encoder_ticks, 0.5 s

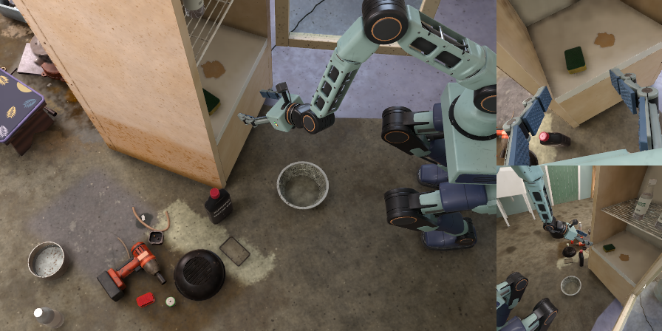R joints 9 51 16 115 50 -52 156, 637 -98 549, 66 -48 -58, -59 -81 0, 94. Torso joints 58. Camera 515 752 1959, 8 -42 -91, -100 -6 -6
2146,2631,2225,3353,2616,1456,3828,94,58

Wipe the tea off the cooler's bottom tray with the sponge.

2146,2620,2226,3357,2624,1461,3821,94,25
